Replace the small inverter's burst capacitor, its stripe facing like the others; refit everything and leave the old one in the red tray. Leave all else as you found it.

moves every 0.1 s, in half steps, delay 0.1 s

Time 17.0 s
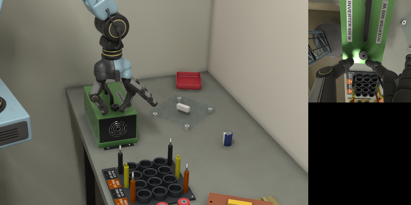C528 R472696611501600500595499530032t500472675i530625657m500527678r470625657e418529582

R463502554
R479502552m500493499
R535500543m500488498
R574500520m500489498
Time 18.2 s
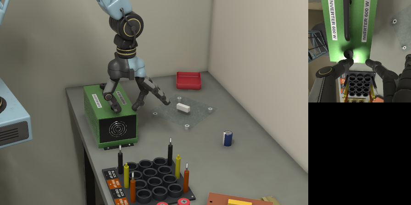C528 R484696613500600500595500531032t500472676i530625657m500527678r470625657e424531583

R492500499
R454500487t500499500
R418500478
R423498497t500497500
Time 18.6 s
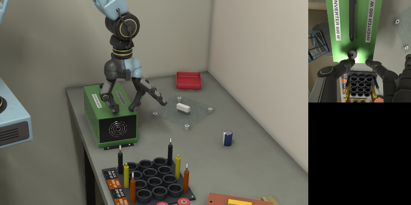C528 R476696611500600500595500531031t500473675i530625657m500527678r470625657e419529582

R458498528t500497500
R473502548
R463502554
R503500548m500490498
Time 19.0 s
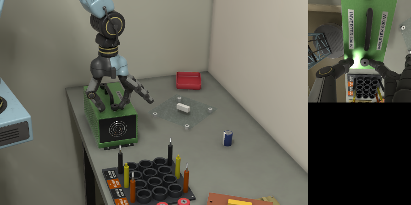C528 R469696619501600500595499530043t500471675i530625657m500537680r470625657e415528585

R562500535m500487498
R575502503m500493499
R544502469m500499500
R529498449t500501500m500502500
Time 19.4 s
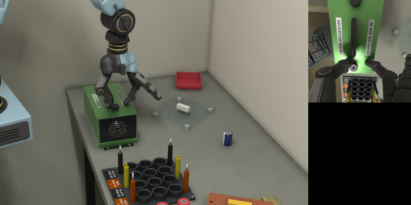C528 R478696621499600500595501530036t500465676i530625657m500525678r470625657e422531586

R540500444t500505500
R501502451t500509499
R440500464t500513498
R425498497t500507499
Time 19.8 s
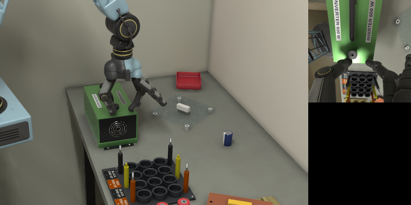C528 R477696611500600500595500530035t500470676i530625657m500527678r470625657e419529582

R456498531t500501500
R473502550
R463502554t500498500m500495500
R503500546m500491499
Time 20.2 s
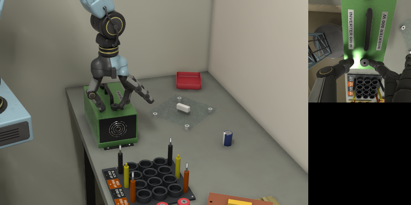C528 R469696619501600500595499530042t500471676i530625657m500537679r470625657e415528585

R560500534m500487498
R568502508m500494499
R532500481m500499500
R505498463m500502500
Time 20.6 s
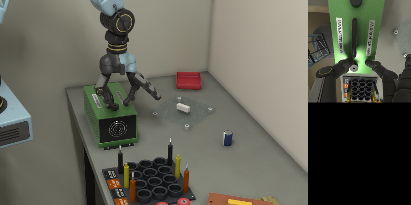C528 R477696622499600500595501530034t500469676i530625657m500526678r470625657e421531587

R516500455
R531500461t500503499
R530498469t500506499
R486500476t500507499
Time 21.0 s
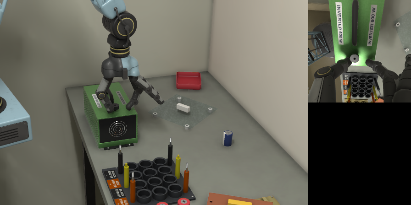C528 R481696614500600500595500531038t500467676i530625657m500528678r470625657e422531584

R440502476t500507499
R440500493t500502499
R474498518t500499500
R495500537
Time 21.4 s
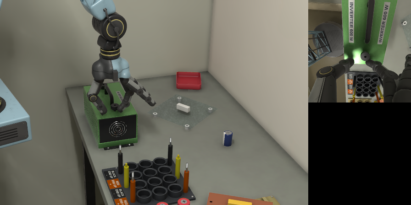C528 R473696612501600500595499530033t500472675i530625657m500529678r470625657e417529583

R486500542m500499500
R471500535
R474502526m500495499
R516502524
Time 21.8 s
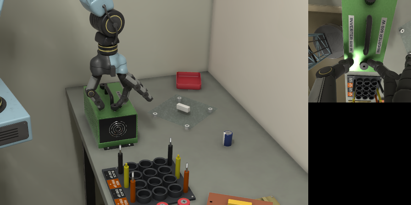C528 R470696619501600500595499531038t500471676i530625657m500532679r470625657e416529585

R558500524m500494499
R558500508m500498500
R526500482m500501500
R504498461
